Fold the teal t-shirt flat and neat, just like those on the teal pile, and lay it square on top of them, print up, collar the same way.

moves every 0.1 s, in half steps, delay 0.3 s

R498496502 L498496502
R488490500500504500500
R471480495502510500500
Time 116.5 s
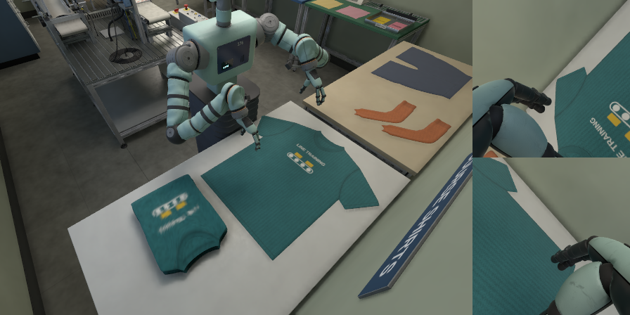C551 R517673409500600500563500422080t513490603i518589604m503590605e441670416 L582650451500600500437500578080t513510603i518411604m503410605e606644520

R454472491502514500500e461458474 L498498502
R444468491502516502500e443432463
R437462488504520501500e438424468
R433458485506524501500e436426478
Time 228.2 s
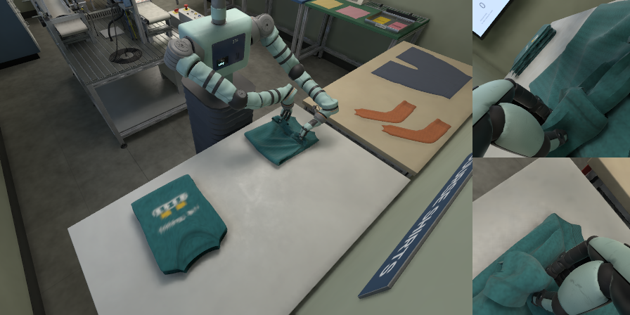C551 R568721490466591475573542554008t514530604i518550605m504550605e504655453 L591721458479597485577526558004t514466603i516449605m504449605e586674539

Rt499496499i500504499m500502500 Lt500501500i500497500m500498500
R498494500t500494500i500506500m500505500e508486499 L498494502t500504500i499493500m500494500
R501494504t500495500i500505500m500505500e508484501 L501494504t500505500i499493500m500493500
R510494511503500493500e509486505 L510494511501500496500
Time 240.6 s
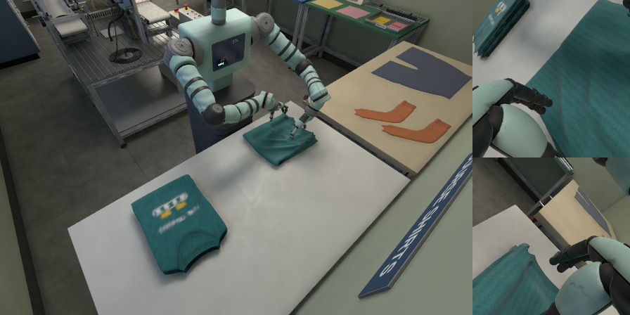C551 R557705483513599509579484559080t513493604i518585605m503586605e481648420 L580705452513599510579484559080t513508604i518414605m504414605e593664533

R434502468510500486500t500502500i500498500m500498500 L443500453510500486500t500499500i500501500
R434504468510498488500 L446502454510500486500t500499500i500502500m500502500
R434508468510498488500i500498500m500498500 L448504454508500487500t500498500i500502500m500502500
R438510470510500488500 L450508456506500487500t500495501i500503501
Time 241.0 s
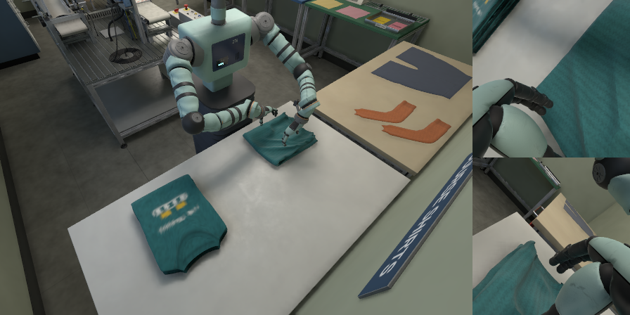C551 R543705475524596517577471558076t513495604i518584605m503584605e461652413 L569705441522596518576471558076t513505604i518416605m504416605e588661518

R443512473510500488500t499502500i500499500m500498500 L453510459506500489500t500498500i500502500m500502500
R447516476509500490500i500499500 L457512463506500489500t500496500i500503500
R452518478509500490500t500502500i500498500m500498500 L462516466506500489500t499499499i500500499m500502500
R459520483507498491500 L467520471507500491500t500497500i500501500m500502500
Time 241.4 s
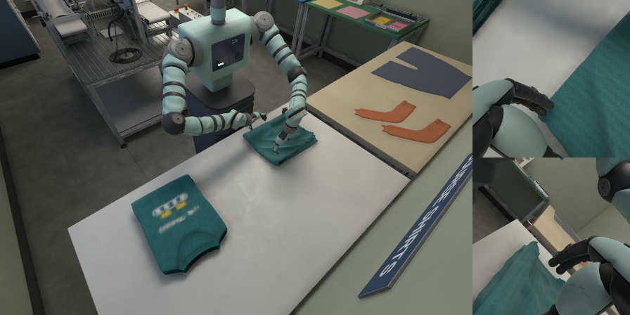C551 R529707468533591524573460555073t513496604i518582605m503582605e444648408 L558707430532591525573459555071t513502605i518419606m504418605e578657503

R467522487505498493500t500502500i500498500m500498500 L472522478505500491500t499500500m500502500
R476524492505500495500 L479522485503500491500
R483522495505500495500 L487520492503500493500t500501500
R491512497 L494512499
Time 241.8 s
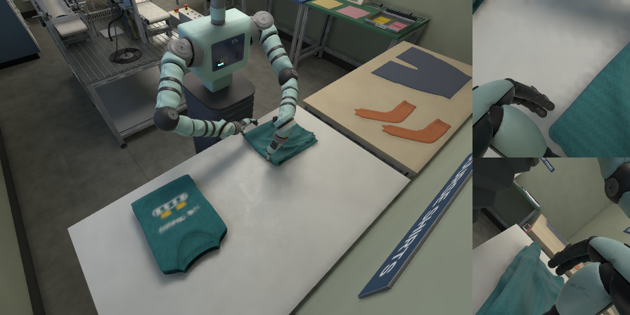C551 R520711463540587529569451553068t513499604i518580605m503580605e439640405 L550711423539587531569451552067t513500604i518421605m504420605e564653492

R498502502
hold
L501496504
hold
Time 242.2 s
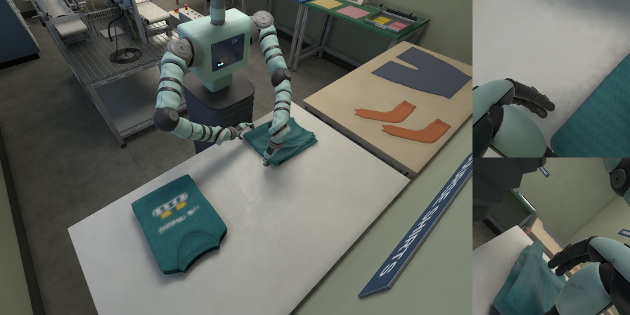C551 R516715461542585532568447551066t513500604i518579605m503579605e439640406 L548715421542585533567447551066t513500604i518421606m504421605e555651487

hold
R501498504
R505498505 L501498506
hold
L503496506
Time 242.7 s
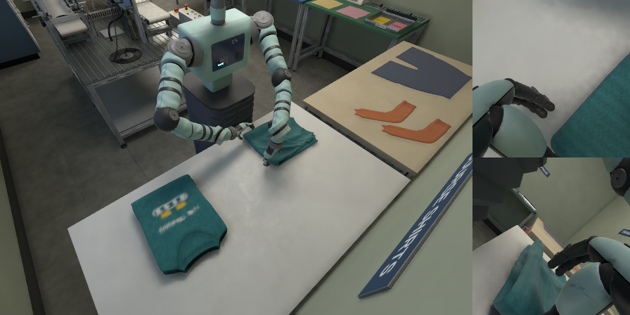C551 R516715461542585532568447551066t513500604i518579605m503579605e439640406 L548715421542585533567447551066t513500604i518421606m504421605e555651487

hold
hold
R504510501 L503510504e495494495
R508522501 L507522505e493492493
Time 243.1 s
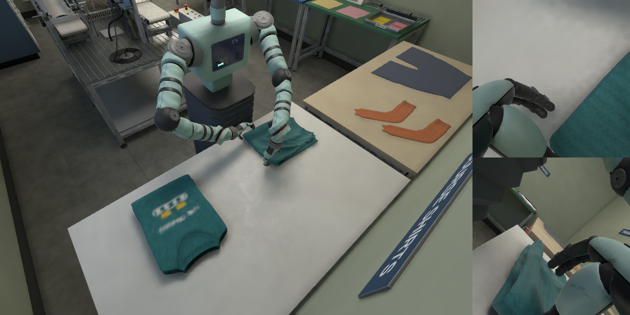C551 R517715461542585532568447551066t513500604i518579605m503579605e440641406 L548715421542585532567447551066t513500604i518421606m504421605e556652487

R509524503 L509522507e491496495
R509520507 L508520509e494502499
R508514509 L506514509e500502500
R506508509t500502500i500498500m500497500 L506508509t500498500i500502500m500503500e502500500
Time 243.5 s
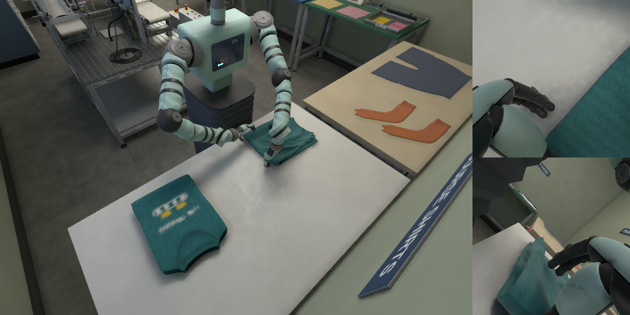C551 R518719461542585532568447551066t513500604i518579605m503579605e441642406 L549719421542585533567447551066t513500604i518421606m504421605e555651487

R505504505t500506500i500497500m500498500 L505502507t500496500i500501500m500502500e500498500
R503502504t500503500i500498500m500498500 L503500506t500488500i500506500m500504500e500496498
Rt500505500i500497500m500498500 Lt500497500i500503500e500496498
R501500504t500512500i500492500m500495500 L501498504t500493500i500505500m500504500
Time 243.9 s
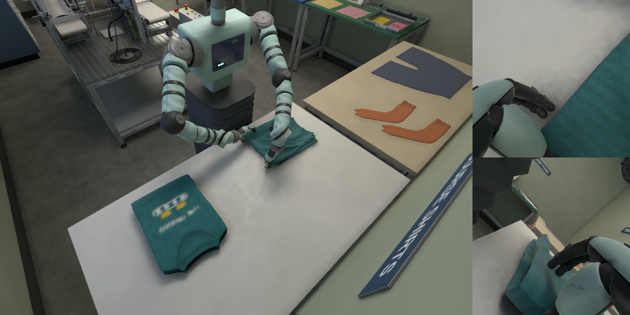C551 R520722462542585532568447551064t513501604i518578605m503578605e444646407 L550723422542585533567447551065t513499604i518422606m504422605e556651487

Rt500502500i500496500m500496500 L501498504t501485499i500510500m500508500
R503500504t500508500i500495500m500497500 L501498506t501481498i500512499m500508499
Rt501515498i500491499m500494499 L501498506t500503500i500501500m500502500e499492496
R501500504t501521497i500487499m500492499 L501500506t499508501i500498500m500501501e497490496
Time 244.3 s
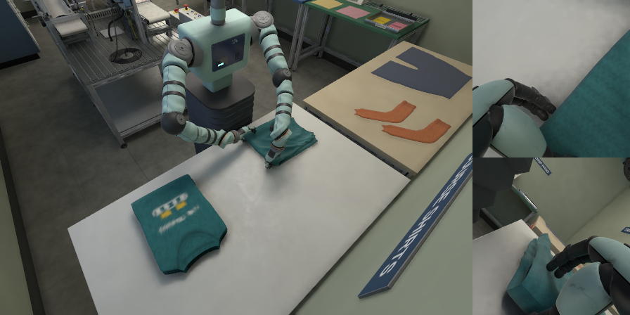C551 R520723463542585532568447551051t513509604i518572605m503574605e444647408 L551723422542585533567447551053t513492605i517427606m504426605e556651487

R501500504t501519496i500487498m500491499 Lt499510501m500500501e498496498
Rt501510498i500492499m500493500 L501498504t500502500i500501500m500503500
R501498504t500500501i500498500m500497500 L503498504
R503500504t499491503i500503501m500500501 L501498506t500497500i500503500m500503500
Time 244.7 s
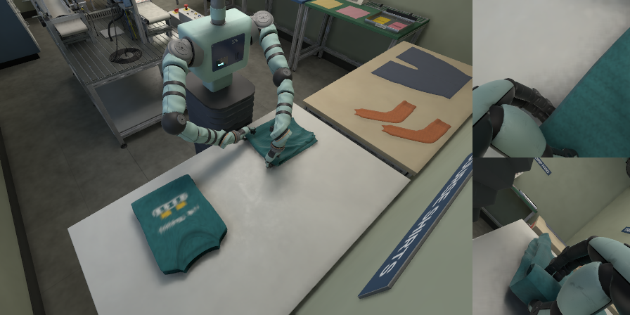C551 R520724463542585532568447551032t513521603i518564605m503569604e444647408 L551724423542585532567447551042t513486605i518432606m504430605e556650487

Rt499486503i500506501m500502501 L501500506t500496500m500501500
R501500504i500503501m500500501 Lt501488498i500507499m500503499
L501498504t500497500i500503500m500504500
Rt500498500 L501498506t500490498i500508499m500505499
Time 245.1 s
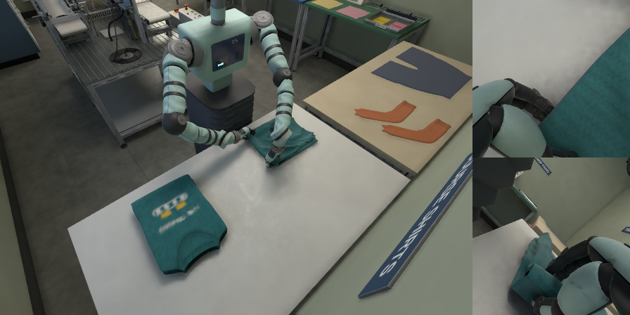C551 R521724463542585532568447551022t513527603i518559605m503563604e445648408 L551724423542585533567447551042t513488605i517433606m504433605e557650487

R500498502m500499500 Lt501482495i500513497m500508499
Lt501481495i500513497m500507499
Lt501491498i500507499
R501498504t500502500i500498500m500498500 Lt500500501i500501500
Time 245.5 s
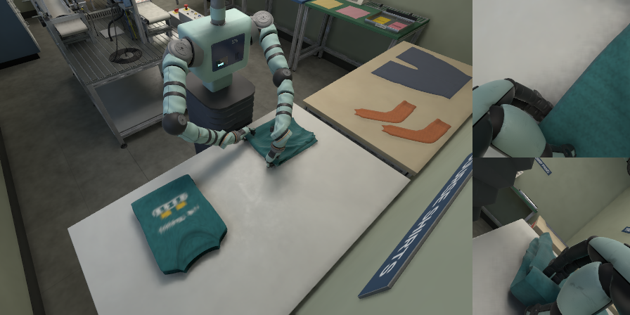C551 R521724463542585532568447551034t512516605i518563606m503563605e445648408 L551725423542585533567447551027t513479604i517440605m504438605e557650487

Rt500506499i500496499 L501498504t500504502i500499501m500500501
R503498504t501512498i500492499m500496499 Lt499509502i500495501m500497501
Rt501514497i500491498m500495499 Lt499512502i500492501m500496501
R500498502t501509498i500494499m500497499 Lt499511502i500493501
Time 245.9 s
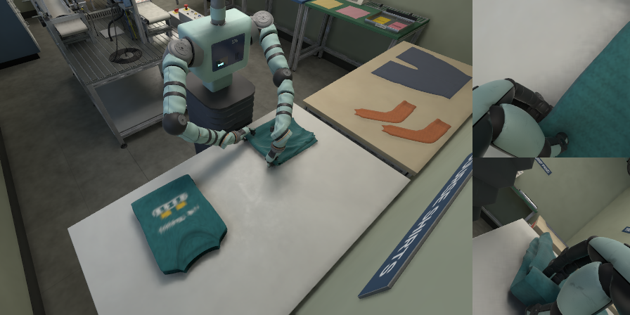C551 R521725463542585532568447551032t513517605i518562606m503562605e445648408 L552725423542585533567447551010t514469602i518448604m504444604e557650487

Rt500503500i500497500m500498500
Rt500499501i500499500m500499500
Rt500498501i500499500 Lt500499500i500502500m500501500
R501498504t500497500i500501500
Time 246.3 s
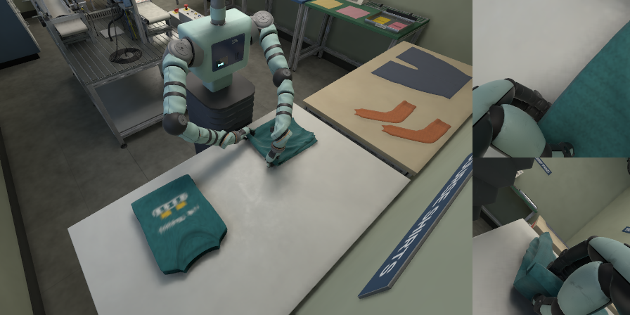C551 R521725463542585532568447551016t513528603i518555604m503558605e445648408 L552725423542585533567447551025t513479604i518441605m504441605e557650487

Rt500497500 Lt500496500m500502500
Rt500497501m500499501 L503498506t501494499i500502500
R503498504 Lt502482495i500510497m500505498
Rt500502500i500499500m501500500 Lt503473490i499517495m500509497
Rt500508498i500495499m500498499 Lt502478492
Rt501513497i500492499m500497499 Lm500506499
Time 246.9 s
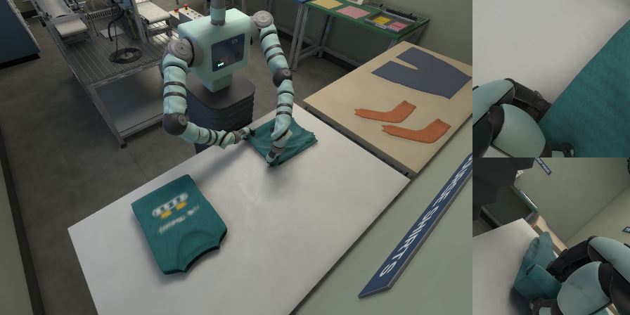C551 R521725463542585532568447551021t513523604i518556605m503557605e445648408 L552725423542585533567447551024t513479604i518442605m504442605e557650487

Rt501517495i499489497m500494498 Lt501487495
Rt502520492i499486495m500493497 Lt501486494i500511497m500504499
R501498504t503523490i499483494m500491497 Lm500505499
Rt503523489i500483493 L501498506t502483492i500513495m500506498
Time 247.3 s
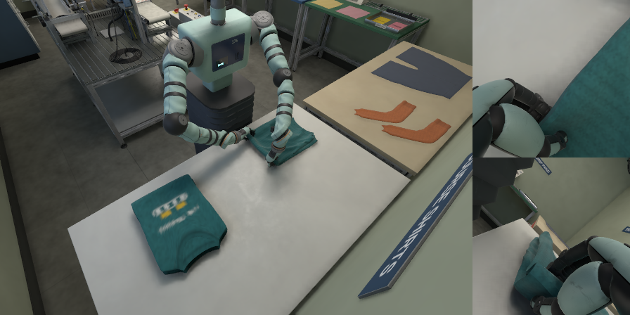C551 R521725464542585532568447551015t513527603i518554605m504556605e445649408 L552725423542585533567447551005t514466602i517449603m504448603e557650487

R501500504t504523489i500482493 L503498506t502481491i500515494m500507498
Rt504524488i499481492m500491497 Li500514495
Rt503523489i497482493 Lt502482492i500513495m500505498
Lt502479490i499515494m500506498
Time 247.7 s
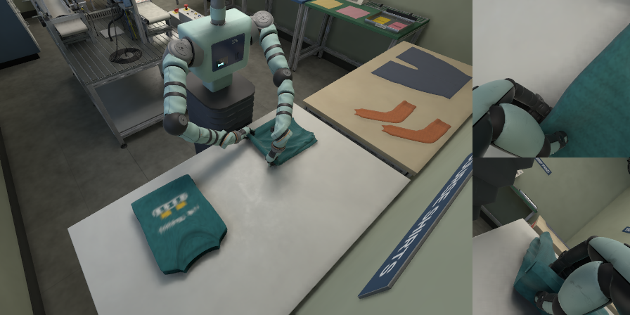C551 R521725464542585532568447551008t512532603i517552605m503553604e445649408 L552725423542585533567447551004t514466602i517449604m504449604e557650487

Rt503526487i498480492m501490496 Lt502476488i499517493m500508497
Li500518493
R502498502i501480491 Lt503476487i501519492
Rt504527486i498480491m501490496 Lt503475487m501508497
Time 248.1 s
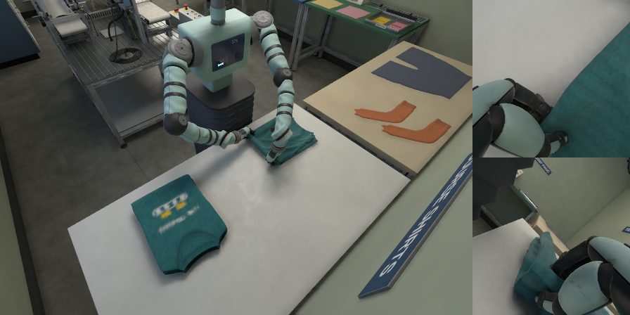C551 R521725464542585532568447551007t512532603i515552605m503552604e445649409 L552725423542585533567447551003t514466602i517450604m503450604e557650487

Lm501509496
Rm500489496
Li497519492
hold
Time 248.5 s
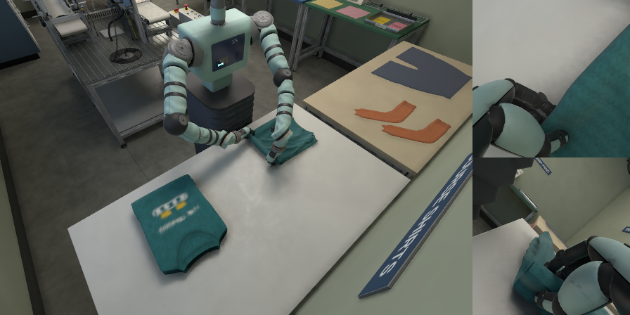C551 R522725464542585532568447551006t513531603i522549605m504552605e445649409 L552725423542585533567447551003t515466603i520451605m503451604e557650487

Rt504528486 Lt502474486i498519491
Lm501509496
Li501520491
hold
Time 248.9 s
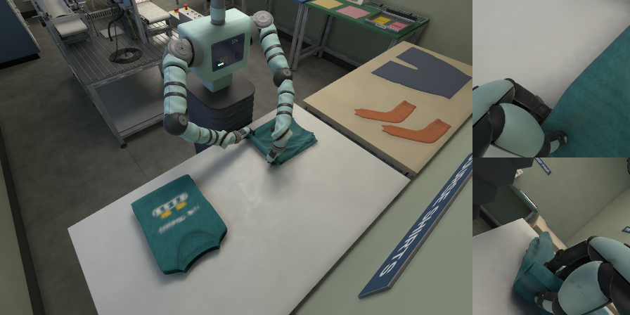C551 R522725464542585532568447551006t513531603i522549605m504552605e445649409 L552725423542585533567447551002t514466603i516451605m503452604e557650487

R501496504 L501494504
R501484504 L501484506498500502500
R501474504498500502500 L501472506t502473486
R503466506496500503500m500488495 L503464506496500503500
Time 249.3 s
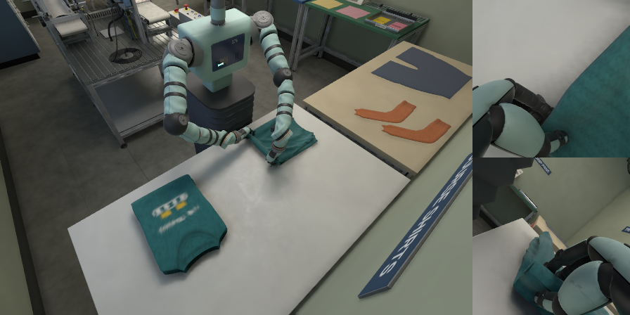C551 R522725464542585532568447551006t513531603i522549605m504552605e445649409 L552725423542585533567447551002t514467603i518451605m503452604e557650487

R503460506496500503500 L503460506497500505500
R505458507495498507500i495481492 L505458507495500507500
R510456509493498509500 L508456509493500509500m500510496
R512454508493500509500t504529485i496480491 L512454510493500509500
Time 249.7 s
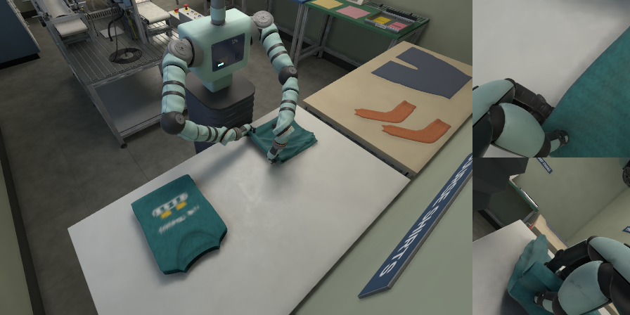C551 R522720464541586531569449552006t513531603i522549605m503552605e444647408 L553720424541586531568449552002t515466603i519451605m504452604e563649489

R512450510493500509500 L512450510494500511500
R512446512491500510500 L512446510492500512500t502472485i498521490m501510495
R512444510492500512500i499480490 L514444510492500512500
R514442510492500512500t505530485m501489495 L514442510492500513500
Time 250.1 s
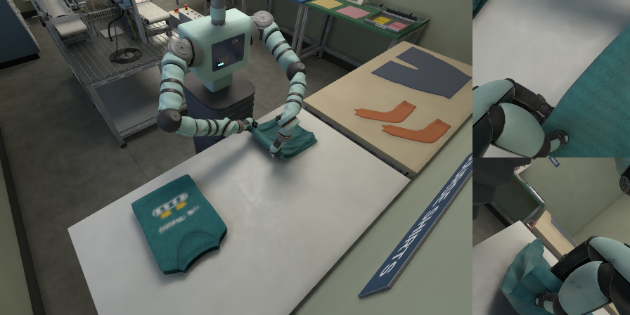C551 R523711465535590527571456554006t511531604i515549605m502550605e441643406 L554711425536589527571455554002t515466603i519451605m503452605e573646493

R516440512490500512500 L516440510492500513500
R516436512490500512500 L518438509492500513500
R516432510492500512500 L515434508492500513500
R516430510492500512500 L515430508492500512500
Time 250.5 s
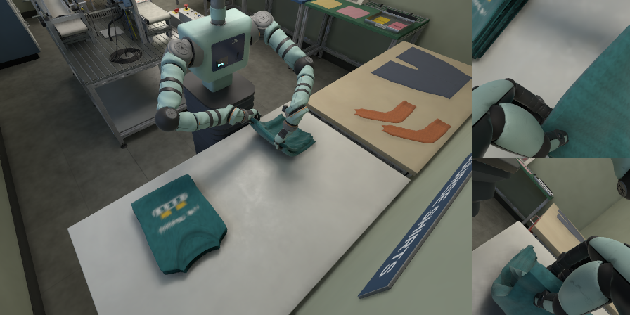C551 R526698466527594520575467557006t512530604i518548605m502550605e441641406 L557698426527594520575467557002t514466603i517450605m502452605e582643498

R515428508492500512500t505531484 L515428506492500512500
R515428508492500512500 L515426506492500512500
R515426508492500512500 L517426505494500511500
R517426505492500512500 L517426505494500511500
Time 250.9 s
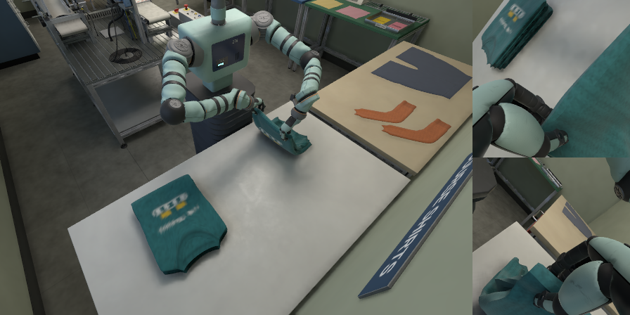C551 R529685467519597514577476559006t511530604i518548605m502550605e448631404 L560685427519597514577476559002t514466603i516450605m502452605e589638503

R517426505491500510500i499480491 L517428505491498510500
R517426505493500509500 L517428505491498510500
R515428504493498509500 L517428503493498509500
R514428500495496507500 L518428501495498507500
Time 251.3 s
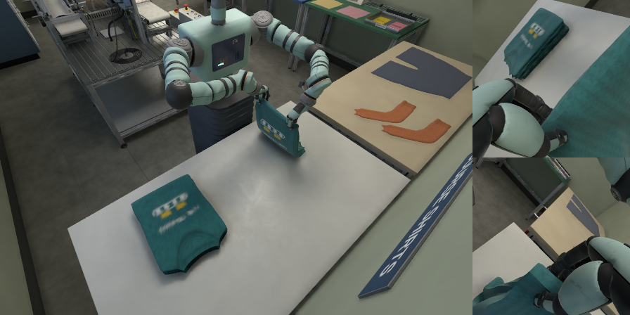C551 R533670468510599508579487560006t511530604i518548605m502550605e456613404 L564670428510599508579487560002t514465603i516450605m502452605e593632507

R513430496497496505500i500480490 L520430501497496505500
R513432494497496505500 L520432501497496505500
R513434496497496505500 L518434499497496505500
R512438496497496505500 L518440499497494505500
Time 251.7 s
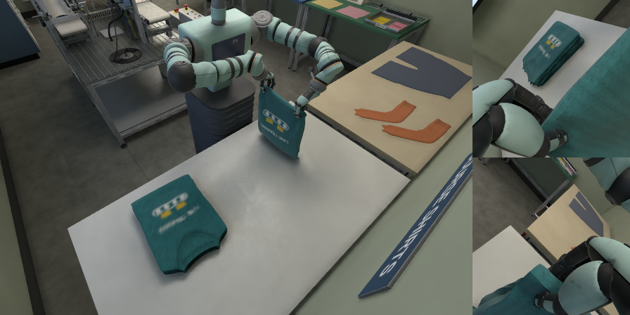C551 R537652468504600503578495562006t511530604i516548605m502549605e461599407 L568652428504600503578496562002t514465603i516450605m502452605e596625509

R507444495495494505500 L516444499497492505500
R502454488495488505500 L516452499496490503500e501474506
R497464482495486505500 L516462499494486503500e506478509
R495470481495486505500 L512468500495486505500
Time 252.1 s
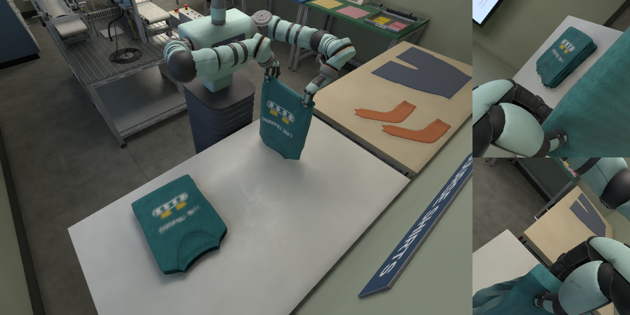C551 R540638466500600500576500565006t511530604i518548605m502549605e462592410 L573639427500600500576500565002t514465603i516450605m502452605e597618509

R495472483495486505500 L510472500495486505500
R495472485494488503500 L510472500495488505500
R496474488496490503500 L510474500496490503500
R496478490496492503500 L508478501496490503500
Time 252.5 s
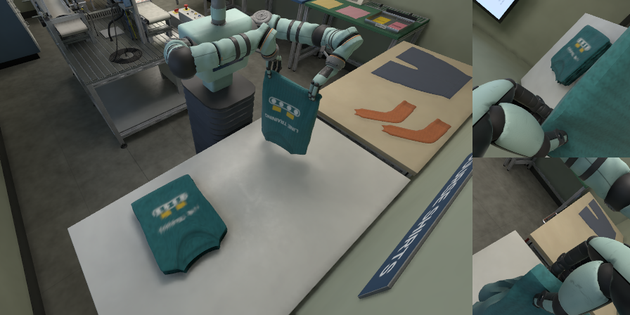C551 R540631462496600496569505572006t512530604i518548605m502549605e463589411 L576631427497600497569505572002t514465603i516450605m502452605e598613511

R497482492496492503500 L504482501496492503500
L500490502498496500500
R498496500
hold
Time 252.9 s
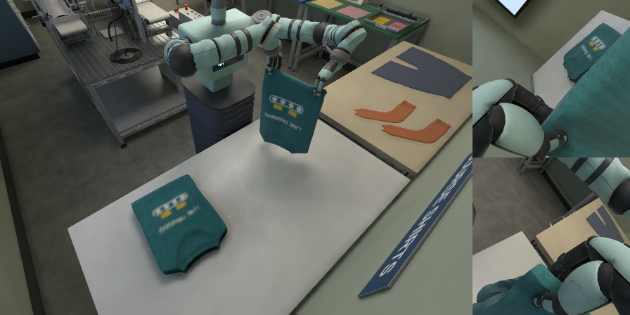C551 R539627459495600494564508577006t512530604i518548605m502549605e463588411 L578627426495600494564508577002t514465603i516450605m502452605e599612513

hold
L498496502
hold
R496496501
